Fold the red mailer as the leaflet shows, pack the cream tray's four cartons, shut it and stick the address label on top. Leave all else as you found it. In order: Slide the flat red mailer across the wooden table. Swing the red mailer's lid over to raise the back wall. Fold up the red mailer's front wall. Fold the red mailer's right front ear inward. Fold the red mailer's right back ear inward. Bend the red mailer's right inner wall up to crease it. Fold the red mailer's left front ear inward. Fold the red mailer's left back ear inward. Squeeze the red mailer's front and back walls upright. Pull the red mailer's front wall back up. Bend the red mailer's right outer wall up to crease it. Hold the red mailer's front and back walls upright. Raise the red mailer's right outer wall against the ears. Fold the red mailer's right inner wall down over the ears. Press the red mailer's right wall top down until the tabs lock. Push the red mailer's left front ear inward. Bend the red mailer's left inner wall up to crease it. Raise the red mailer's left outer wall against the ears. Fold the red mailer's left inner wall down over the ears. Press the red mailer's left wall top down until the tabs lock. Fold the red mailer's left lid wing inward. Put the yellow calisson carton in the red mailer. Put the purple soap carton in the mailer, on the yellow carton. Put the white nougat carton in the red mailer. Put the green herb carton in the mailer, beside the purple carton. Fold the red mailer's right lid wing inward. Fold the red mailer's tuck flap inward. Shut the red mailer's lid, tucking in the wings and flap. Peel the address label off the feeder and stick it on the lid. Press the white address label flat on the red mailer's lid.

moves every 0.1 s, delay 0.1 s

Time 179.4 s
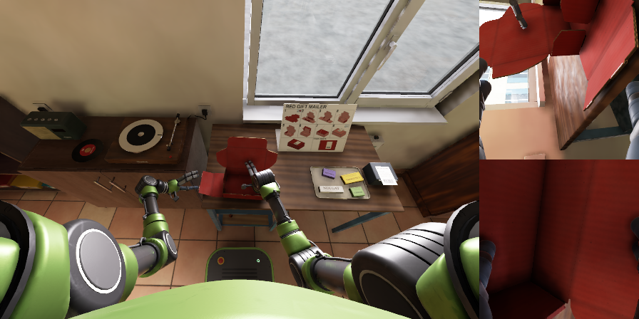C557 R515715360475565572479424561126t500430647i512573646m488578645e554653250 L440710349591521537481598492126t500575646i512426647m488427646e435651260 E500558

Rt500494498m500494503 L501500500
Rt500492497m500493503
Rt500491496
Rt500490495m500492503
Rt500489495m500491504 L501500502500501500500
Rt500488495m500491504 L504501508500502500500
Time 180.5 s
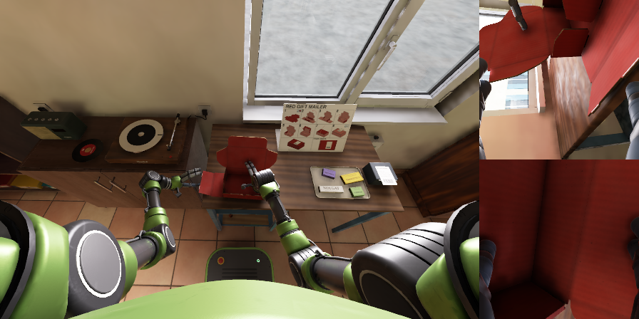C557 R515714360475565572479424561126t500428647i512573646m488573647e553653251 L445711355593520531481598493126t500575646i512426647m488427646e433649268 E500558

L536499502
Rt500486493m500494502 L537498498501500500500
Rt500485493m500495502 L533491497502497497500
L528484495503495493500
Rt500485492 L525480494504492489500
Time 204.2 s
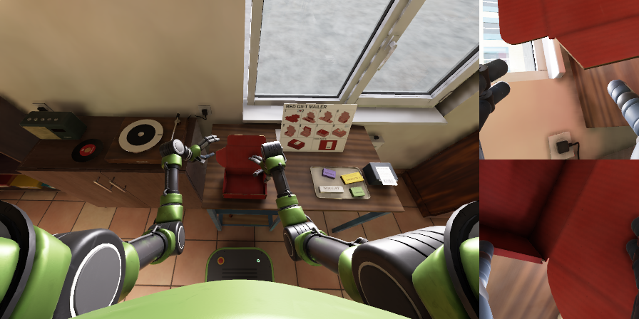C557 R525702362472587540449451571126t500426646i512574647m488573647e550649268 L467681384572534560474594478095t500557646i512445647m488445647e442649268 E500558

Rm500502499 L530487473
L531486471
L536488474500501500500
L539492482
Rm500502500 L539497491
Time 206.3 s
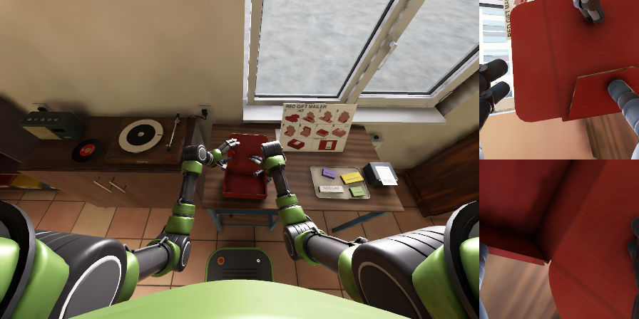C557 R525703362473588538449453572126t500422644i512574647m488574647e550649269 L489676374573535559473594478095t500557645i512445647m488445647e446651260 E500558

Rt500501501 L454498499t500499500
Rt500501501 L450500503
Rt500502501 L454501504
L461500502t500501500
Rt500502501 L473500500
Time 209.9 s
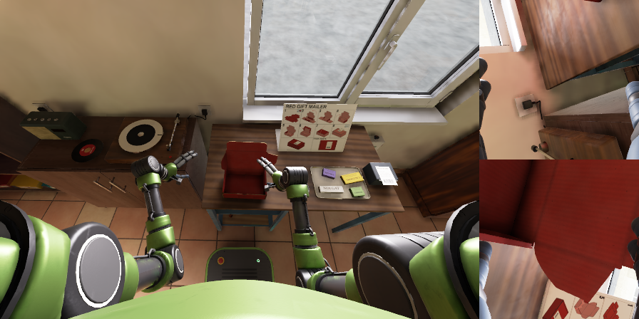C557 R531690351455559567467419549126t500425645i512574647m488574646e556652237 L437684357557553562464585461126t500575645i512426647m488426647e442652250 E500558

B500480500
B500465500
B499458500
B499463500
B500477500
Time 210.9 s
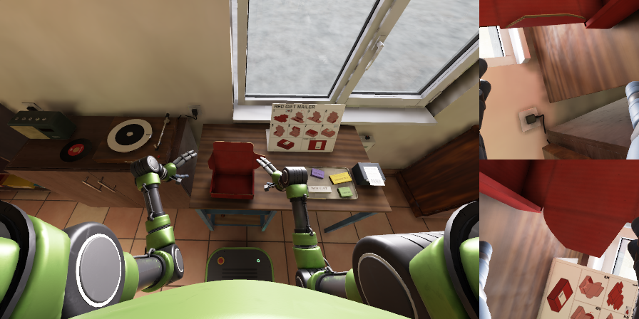C557 R532690351455559567466420549126t500425645i512574647m488574646e558652237 L438685357558553562465585461126t500575645i512426647m488426647e445652250 E500558

hold
L504498499
hold
hold
hold
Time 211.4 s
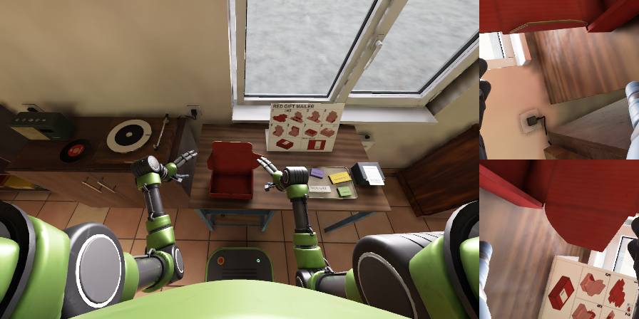C557 R531690351454559567467419549126t500425645i512574647m488574646e556652237 L437684357557553562464585461126t500575645i512426647m488426647e442652250 E500558

hold
hold
hold
R506501499500504502500t500506500i500495500m500494500
R510502500499509504500t500513500i500488500m500487500
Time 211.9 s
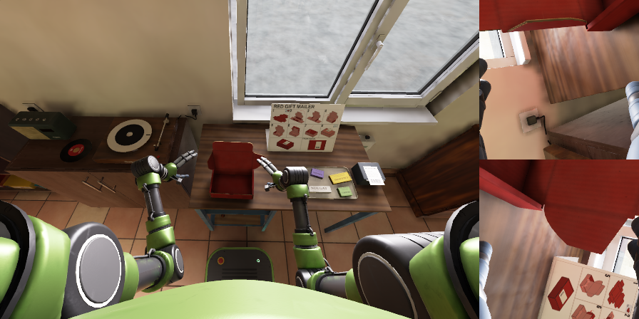C557 R531690351455559567467419549126t500426645i512573647m488573646e555652237 L437684357557553562464585461126t500575645i512426647m488426647e442652250 E500558

R519504500498517507500m500488500
R527506501497524509500t500512500i500490499m500488500
R536509501496532512500t500512500i500490499m500488500
R543510502495539515500t500512500i500489500m500488500
R549511503494543516500t500512500i500488500m500488500
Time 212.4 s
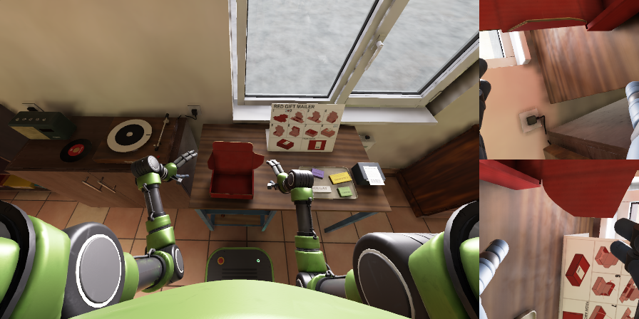C557 R542693352471557577495419559092t500445646i512555646m488553647e555652234 L437684357557553562464585461126t500575645i512426647m488426647e442652250 E500558

R552512504494546517500t500502500i500499500m500499500
R554513505494547517500t500504500i500496500m500497500
R554513505494547517500t500503500i500497500m500497500
R555513506493547517500t500505500i500495500m500495500
R556512506493547517500i500495500m500496500
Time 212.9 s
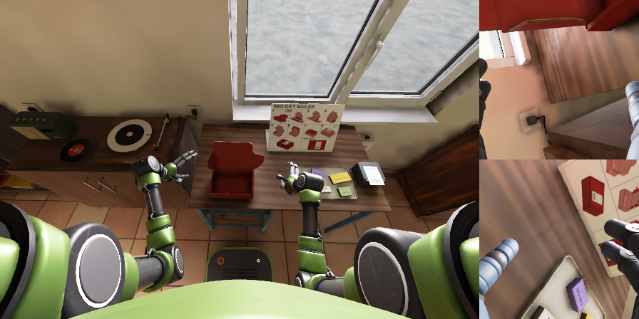C557 R566698355510563577554431549076t500454646i512548647m488546647e553652235 L437684357557553562464585461126t500575645i512426647m488426647e442652250 E500558

R557512506493547517500t500503500i500498500m500498500
R557512506493547517500t500507500i500495500m500495500
R556511506493547518500t500501500i500499500m500499500
R556511505493547518500t500499500i500498500
R556510505493547518500
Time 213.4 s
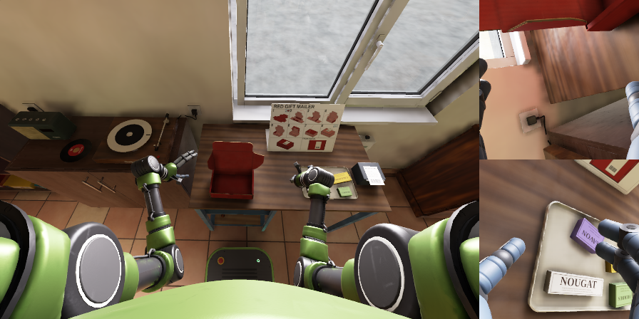C557 R586703357535574558585449513069t500457646i512544647m488543647e555653245 L437684357557553562464585461126t500575645i512426647m488426647e442652250 E500558

R556509505493547518500
R555509505493546519500
R555508505493546519500
R555508505493546520500
R555507505494546520500
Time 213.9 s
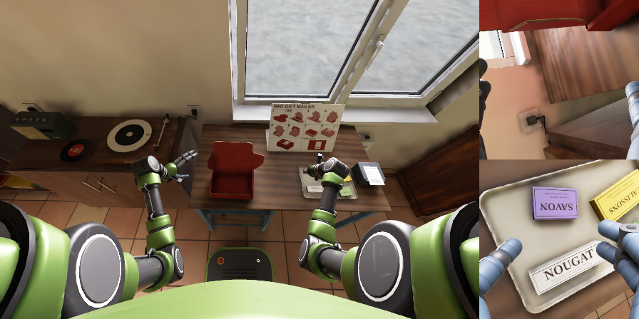C557 R610708359539589522586473456071t500455646i512544647m488543647e563651260 L437684357557553562464585461126t500575645i512426647m488426647e442652250 E500558

R554507505494546520500
R554507505494546519500
R553506505494546519500
R552506504494545518500
R547504503495541516500
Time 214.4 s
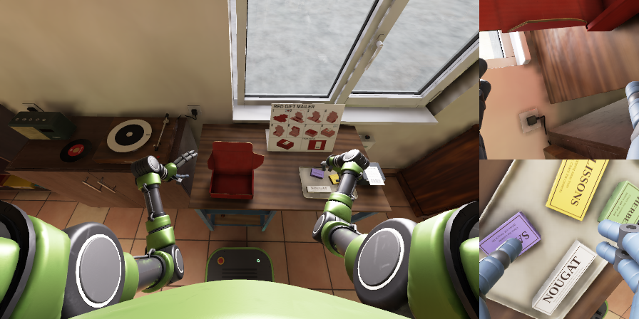C557 R628711360522598496555485418071t500455646i512544647m488543647e577644277 L437684357557553562464585461126t500575645i512426647m488426647e442652249 E500558

R540504502496535514500
R531502501497528511500
R523502501498521508500
R514500500
R507499499499507502500
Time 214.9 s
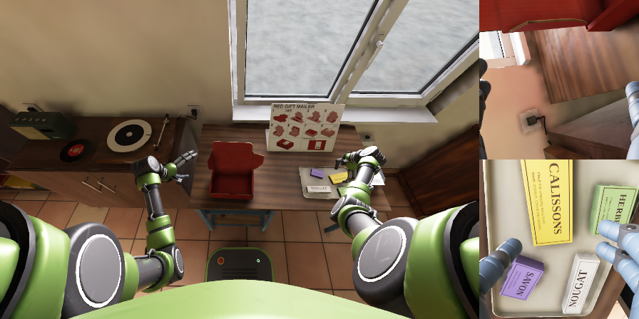C557 R640712361503599487522487403071t500455646i512544647m488543647e589635286 L437684357557553562464585461126t500575645i512426647m488426647e442652249 E500558

R502499499
hold
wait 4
R498499500
R498498500
hold
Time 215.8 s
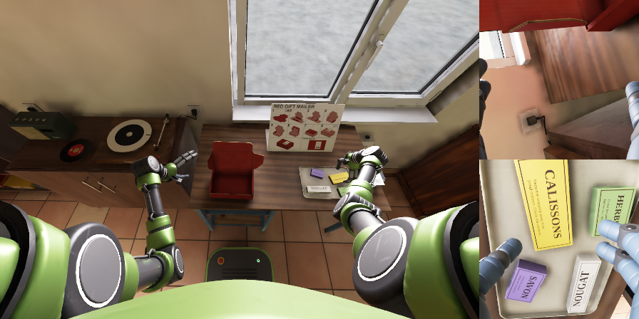C557 R641712361502599486520486403071t500455646i512544647m488543647e590635287 L437684357557553562464585461126t500575645i512426647m488426647e442652249 E500558

hold
hold
R499506499t500503500i500497500m500498500
R499513499500499499500t500504500m500497500
R499520498t500502500m500498500
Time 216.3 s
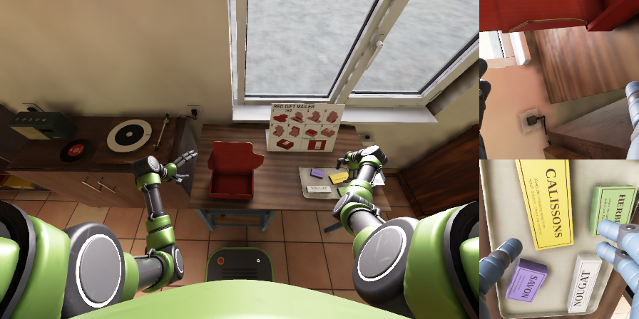C557 R641714361502599486520486403068t500457646i512542647m488542647e590634287 L437684357557553562464585461126t500575645i512426647m488426647e442652249 E500558

R499522498t500504500i500497500m500497500
R499522498t500499500i500499500m500499500
R499520499t500499500
R499519500t500499500
R499517499
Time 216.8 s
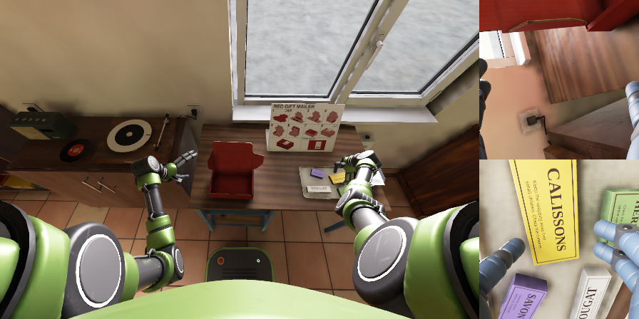C557 R640723361503599486521486403066t500458646i512541647m488541647e592632290 L437684357557553562464585461126t500575645i512426647m488426647e442652249 E500558

R499512499
hold
hold
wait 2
Rt500504500i500496500m500496500
Rt500512500i500488500m500488500
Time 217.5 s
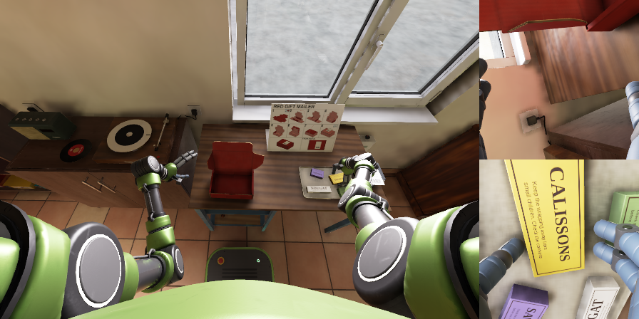C557 R641726361503599486521486403065t500458646i512540647m488540647e593630291 L437684357557553562464585461126t500575645i512426647m488426647e442652249 E500558

Rt500512500i500488500m500488500
Rt500504500i500488500m500488500
Rt500502499i500499499m500498499
Rt500509498i500495499m500495499
Rt500517496i500493498m500492498
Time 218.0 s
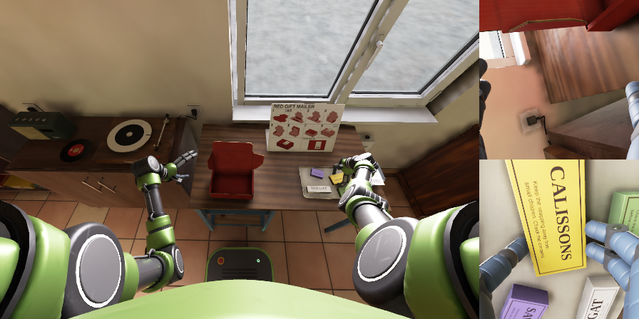C557 R641726361503599486521486403052t500463646i512532647m488533647e593630291 L437684357557553562464585461126t500575645i512426647m488426647e442652249 E500558

Rt500517496i500491498m500490498
Rt500517496i500488497m500487497
hold
R500497499
R500489499
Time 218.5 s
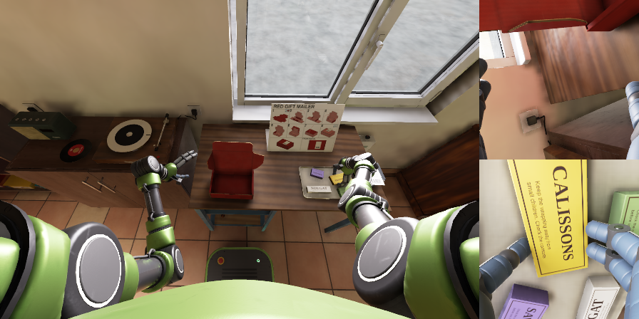C557 R641726361503599486521486403049t500466645i512533646m488533647e593630291 L437684357557553562464585461126t500575645i512426647m488426647e442652249 E500558

R498480498501500500500
R490473495501499501500
R479470493501497501500t500514497i500488498m500488498
R460473489501494501500
R443479485500491502500
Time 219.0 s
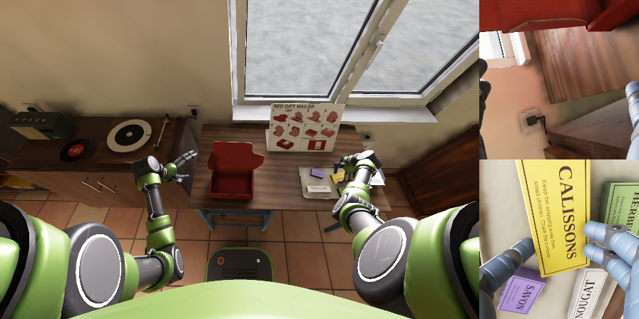C557 R634716360503599488524487404043t500471644i512531647m488531647e586637284 L437684357557553562464585461126t500575645i512426647m488426647e442652249 E500558

R430484482500488502500
R423487482500487502500
R420488482500485502500
R419488482500485502500
R419488483501484502500
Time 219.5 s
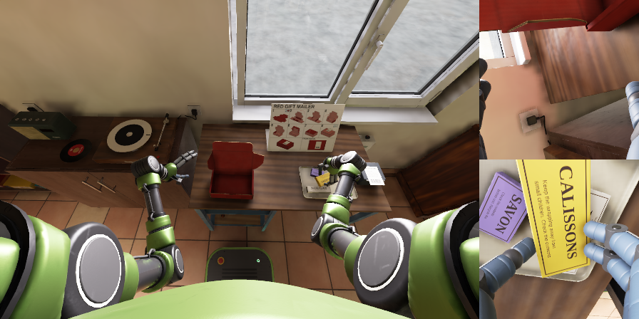C557 R604711353503599488542488410043t500471644i512531647m488531647e570648269 L437684357557553562464585461126t500575645i512426647m488426647e442652249 E500558

R419488484501484501500
R419489485501484501500
R418490487501483501500
R418490489501483501500
R418491491502482500500
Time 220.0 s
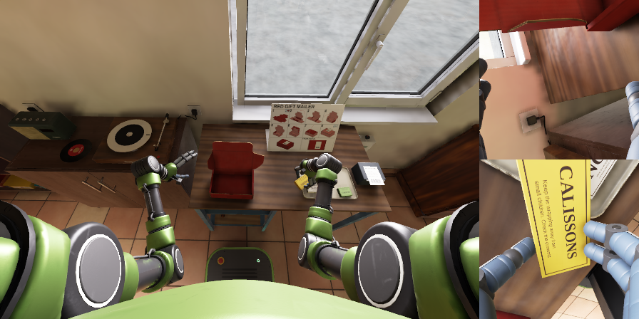C557 R576708348505599491559490420043t500471644i512531647m488531647e559652257 L437684357557553562464585461126t500575645i512426647m488426647e442652250 E500558

R418491492503482500500
R418491493503482500500
R417491494503482500500
R417491495504482499500
R417492496504481499500
